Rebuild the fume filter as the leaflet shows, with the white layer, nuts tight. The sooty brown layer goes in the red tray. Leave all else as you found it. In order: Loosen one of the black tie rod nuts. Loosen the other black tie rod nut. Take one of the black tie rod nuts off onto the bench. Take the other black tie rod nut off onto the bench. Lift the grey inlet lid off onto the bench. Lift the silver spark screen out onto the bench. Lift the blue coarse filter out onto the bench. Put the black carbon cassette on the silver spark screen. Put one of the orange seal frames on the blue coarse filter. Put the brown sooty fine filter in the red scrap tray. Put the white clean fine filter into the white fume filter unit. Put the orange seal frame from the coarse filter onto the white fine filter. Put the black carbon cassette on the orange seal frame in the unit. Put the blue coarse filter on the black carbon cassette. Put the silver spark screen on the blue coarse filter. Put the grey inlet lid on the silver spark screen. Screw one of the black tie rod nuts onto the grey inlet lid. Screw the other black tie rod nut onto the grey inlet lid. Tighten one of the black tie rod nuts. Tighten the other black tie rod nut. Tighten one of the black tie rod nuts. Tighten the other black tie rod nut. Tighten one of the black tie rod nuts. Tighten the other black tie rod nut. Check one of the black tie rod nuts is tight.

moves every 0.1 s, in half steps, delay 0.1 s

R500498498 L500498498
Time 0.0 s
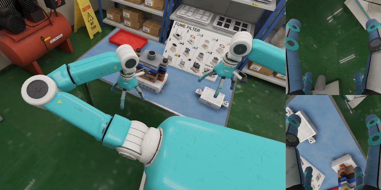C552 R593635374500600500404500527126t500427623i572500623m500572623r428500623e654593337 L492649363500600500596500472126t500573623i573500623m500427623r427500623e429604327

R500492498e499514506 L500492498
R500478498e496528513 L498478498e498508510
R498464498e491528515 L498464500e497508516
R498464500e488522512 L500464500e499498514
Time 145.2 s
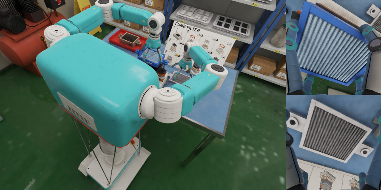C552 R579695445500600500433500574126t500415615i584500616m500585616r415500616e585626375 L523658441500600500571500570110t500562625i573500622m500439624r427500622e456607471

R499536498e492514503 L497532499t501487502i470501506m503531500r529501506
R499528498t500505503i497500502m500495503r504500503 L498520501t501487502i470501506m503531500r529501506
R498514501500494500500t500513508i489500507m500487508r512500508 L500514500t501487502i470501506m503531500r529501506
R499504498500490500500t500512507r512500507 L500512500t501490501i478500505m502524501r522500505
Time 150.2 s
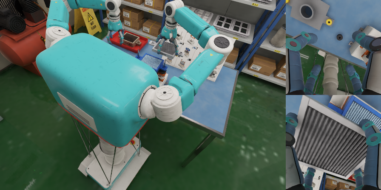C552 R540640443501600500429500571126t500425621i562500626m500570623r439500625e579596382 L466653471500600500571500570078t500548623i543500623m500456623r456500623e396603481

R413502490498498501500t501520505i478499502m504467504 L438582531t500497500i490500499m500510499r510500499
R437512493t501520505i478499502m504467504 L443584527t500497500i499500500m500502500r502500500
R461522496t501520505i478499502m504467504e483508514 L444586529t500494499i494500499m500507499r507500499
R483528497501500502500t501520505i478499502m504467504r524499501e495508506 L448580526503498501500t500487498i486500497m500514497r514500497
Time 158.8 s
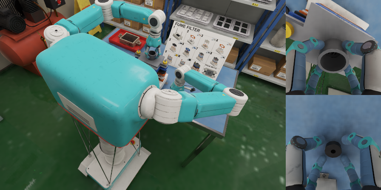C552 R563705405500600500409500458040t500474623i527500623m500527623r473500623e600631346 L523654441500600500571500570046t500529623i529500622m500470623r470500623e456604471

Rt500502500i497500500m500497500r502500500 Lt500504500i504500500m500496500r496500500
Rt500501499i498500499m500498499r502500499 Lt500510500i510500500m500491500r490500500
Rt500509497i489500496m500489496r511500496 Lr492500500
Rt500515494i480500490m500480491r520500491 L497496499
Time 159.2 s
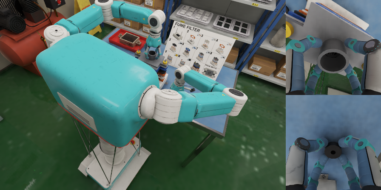C552 R563705405500600500410500457028t500479622i520500623m500521623r479500622e600632347 L523654441500600500571500571059t500536623i536500622m500464623r464500623e456604471

Rt500499500i499500500m500499500r501500500
R500496500t500505498i491500496m500491496r509500496 Li502500501r498500501
R500490500t500511495i482500491m500483491r517500491 Lt500501501i501500501
R499484498t500515492i478500487m500479488r522500488
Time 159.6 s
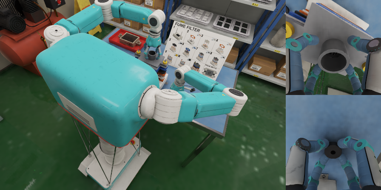C552 R563705406500600500410500457024t500481622i518500622m500518622r481500622e600632347 L523654441500600500571500571066t500540623i541500623m500460623r460500623e456604471

R499478498t500514493
R499474498i479500488
R499464498
R499456498
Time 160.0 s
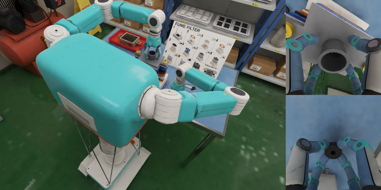C552 R563700405500600500410500457022t500482622i518500622m500518621r482500622e600630346 L523654441500600500571500571067t500541624i541500623m500460623r459500623e456604471

R499462498
R499474498
R500486500
hold
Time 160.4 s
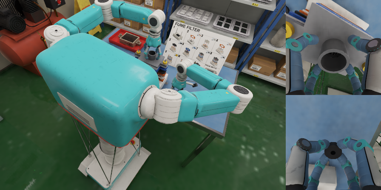C552 R563694406500600500410500457022t500482622i518500622m500518621r482500622e601626346 L523654441500600500571500571067t500541624i541500623m500460623r459500623e456604471

R499496498
hold
R499496498 L499496498
R499486498 L499486498
R499468498 L499470498
R497442499500492500500 L496444498
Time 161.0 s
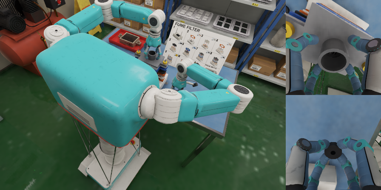C552 R563693406500600500410500457022t500482622i518500622m500518621r482500622e601625346 L523653441500600500571500571067t500541624i541500623m500460623r459500623e456603471

R497418502500480500500 L487426499500498500500t500495500i496500500m500504501r505500500
R493398505499454498500 L457434508500490500500t500488500i488500500m500511501r512500500
R490390507499430498500 L423458519500480500500t500495499i493500499m500506500r507500499
R490386510500418500500 L401480525500472500500t500497500i498500500m500502500r503500500
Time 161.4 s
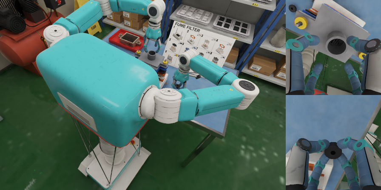C552 R563677406500600500418500442022t500482622i518500622m500518621r482500622e602617347 L519641442500600500569500573059t500536624i537500623m500463623r463500624e453597472

R490386510500416500500 L395498527500470500500t500498500i497500500m500503500r503500500
R484390516500410500500 L395504527500470500500t500491498i489500497m500512497r511500497
R474398525500406500500 L395508527500470500500t500497500i497500500m500504500r503500500
R461424542500416500500e474462554 L399524526499466503500t500495499i494500499m500506499r507500499
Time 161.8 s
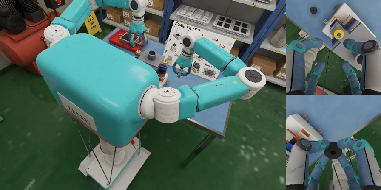C552 R561654409500600500468500405022t500482622i518500622m500518621r482500622e601605350 L498639449501600500551499586047t500530623i531500623m500470623r470500623e432596480

R453452555500430500500e468476566 L408542522499460503500t500501501i502500501m500498501r498500501
R446476562500440500500 L432568518501450502500i501500501
R442492564500446500500 L456590514500440500500
R449506560502454499500 L479602508498438501500
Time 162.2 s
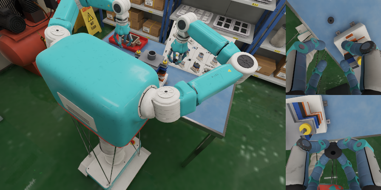C552 R551642420500600500522500402022t500482622i518500622m500518621r482500622e594599364 L479648454500600501523499597041t500528623i528500623m500473623r473500623e412600483

R459516550502462499500 L492606503501442502500
R474522530502478499500 L499608498501444502500
R490522510 L501604497500450500500
R497514499 L500596500500468500500
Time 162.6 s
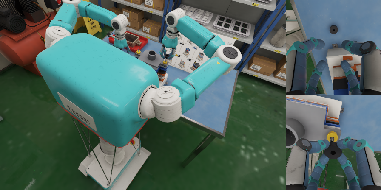C552 R543645431500600500548500412022t500482622i518500622m500518621r482500622e587602375 L476671455500600500480500598043t500528623i529500623m500472623r472500623e409612484

L500584500502488499500
L497560499
L499536498
L500516500
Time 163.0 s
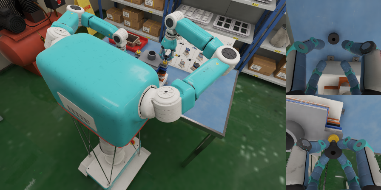C552 R543647431500600500548500412022t500482622i518500622m500518621r482500622e587603376 L476689455500600500466500594043t500528623i529500623m500472623r471500623e410623483

hold
hold
hold
R499502498 L499506498
R499508498 L499516498
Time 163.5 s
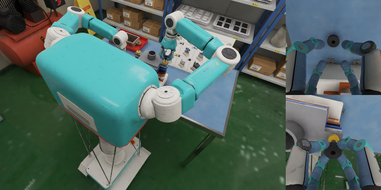C552 R543647431500600500548500412022t500482622i518500622m500518621r482500622e587603375 L476692455500600500466500594043t500528623i529500623m500472623r471500623e410624483

R499510498 L499530498
R499508498 L498538501
R499504498 L498540501
L500536500
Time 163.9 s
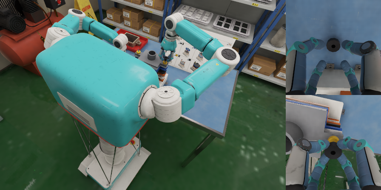C552 R543650431500600500548500412022t500482622i518500622m500518621r482500622e587604375 L476698455500600500466500594043t500528623i529500623m500472623r471500623e410628482

R499498498 L499530498
L499522498t500495500i496500500m500504500r504500500
Lt500489500i488500500m500511500r511500500
L500500500500498500500t500491500i490500500m500509500r509500500
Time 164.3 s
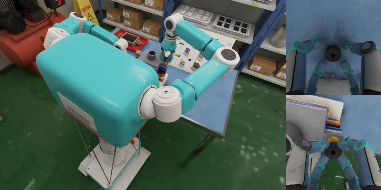C552 R543650431500600500548500412022t500482622i518500622m500518621r482500622e587605375 L476705455500600500466500594042t500527623i528500623m500472623r472500623e410632481

Lt500495498i492500497m500508498r507500498
L499498498500500500500t500497500i496500500m500503500r503500500
Lt500496498i495500498m500505498r504500498
Lt500490496i487500495m500512495r512500495
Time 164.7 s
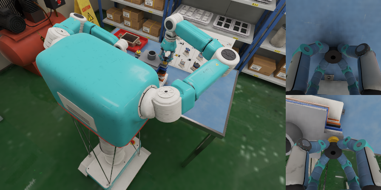C552 R543650431500600500548500412022t500482622i518500622m500518621r482500622e587605375 L476705455500600500466500594025t500519623i520500623m500480623r480500622e410633481

Lt500486493i479500489m500520489r519500490
Rt500514492i480499489m500481490 L500496500t500488494i482500491m500518491r516500492
L500488500t500489495i483500492m500517492r515500493
L499478498i484500492m500516492e499482506
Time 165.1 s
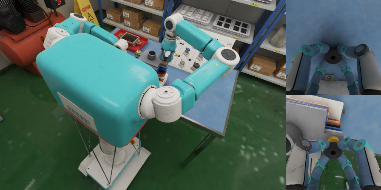C552 R543650431500600500548500412022t500482622i518500622m500518621r482500622e587605375 L476705455500600500466500594022t500517623i518500623m500482622r482500622e410633481

L499466498
L499452498
L501430497
L501408497
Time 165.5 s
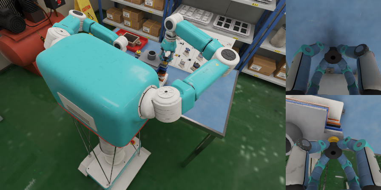C552 R543650431500600500548500412022t500482621i518500622m500518622r482500622e587605375 L476699455500600500466500594022t500517623i518500623m500482622r482500622e410628482

L502392496
L504386495
L508382494
L509384496500498500500t500487494i481500490m500518491r517500492
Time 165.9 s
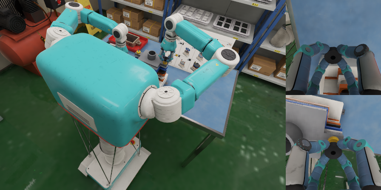C552 R543650431500600500548500412022t500482621i518500622m500518622r482500622e587605375 L477678455500600500466500594022t500517623i518500623m500482622r482500622e410617483

L512386496t500486492i479500488m500521489r519500490
L517388496498496501500t500487494i481500491m500519491r517500492e519434496
L531400493497488499500t500489495i484500492m500516492r514500493e533440494
L550416492499478498500
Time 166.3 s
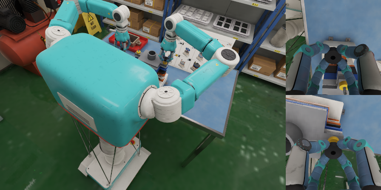C552 R543650431500600500548500412022t500482621i518500622m500518622r482500622e587605375 L480654455500600500464500593022t500517622i518500623m500482622r482500622e413603483

L571448490500464500500
L582478489500456500500
L578502490500456500500
L565512492500462500500
